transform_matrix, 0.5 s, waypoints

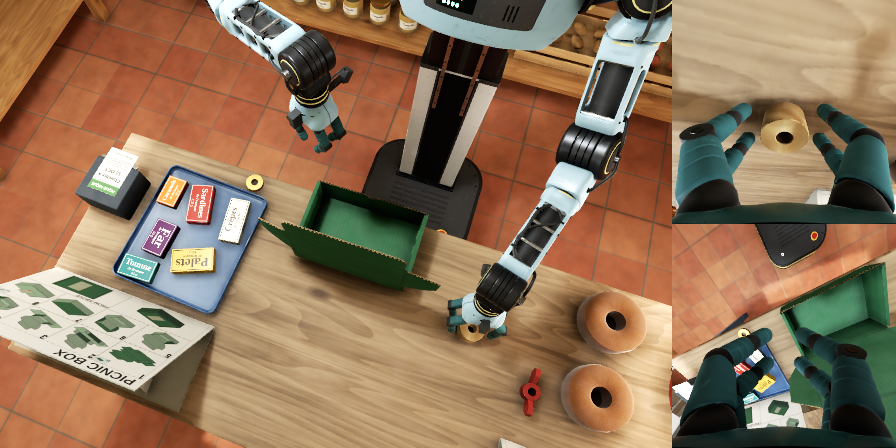R 364 -219 1143, 0 0 -100, 42 91 0, 23, tips 18 -20 131, 19 20 131, -19 19 131, -19 -20 131. L 559 199 890, 14 3 -99, -18 98 1, 67, tips 19 42 131, 19 -42 131, -19 -42 131, -19 42 131. Base. Camera 797 9 1960, -31 -15 -94, -35 94 -3
right matrix: -0.907 0.421 -0.001 0.364 0.421 0.907 0.003 -0.219 0.002 0.002 -1.000 1.143; gripper: 0.023; thumb: 0.018 -0.020 0.131; index: 0.019 0.020 0.131; middle: -0.019 0.019 0.131; ring: -0.019 -0.020 0.131
left matrix: -0.973 -0.179 0.144 0.559 -0.176 0.984 0.032 0.199 -0.147 0.006 -0.989 0.890; gripper: 0.067; thumb: 0.019 0.042 0.131; index: 0.019 -0.042 0.131; middle: -0.019 -0.042 0.131; ring: -0.019 0.042 0.131
base: 0.000 0.000 0.000

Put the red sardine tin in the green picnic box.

right matrix: -0.907 0.421 -0.001 0.364 0.421 0.907 0.002 -0.219 0.002 0.001 -1.000 1.143; middle: -0.019 0.020 0.131
left matrix: -0.973 -0.147 0.178 0.528 -0.155 0.988 -0.027 0.216 -0.172 -0.054 -0.984 0.974; gripper: 0.068; middle: -0.019 -0.043 0.131; ring: -0.019 0.043 0.131
